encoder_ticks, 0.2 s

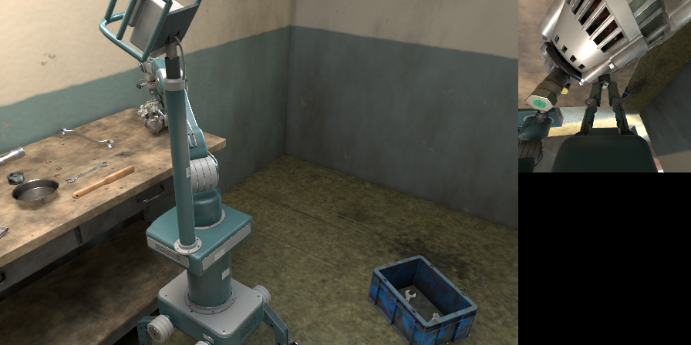R joints 28 42 58 -11 83 142, 549 -330 1034, -13 -15 -98, 20 -97 12, 9. Base. Camera -893 938 1748, 50 -71 -49, -81 -58 1
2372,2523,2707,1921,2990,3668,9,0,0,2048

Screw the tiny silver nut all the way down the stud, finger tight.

2372,2522,2708,1925,2991,3771,0,0,0,2048
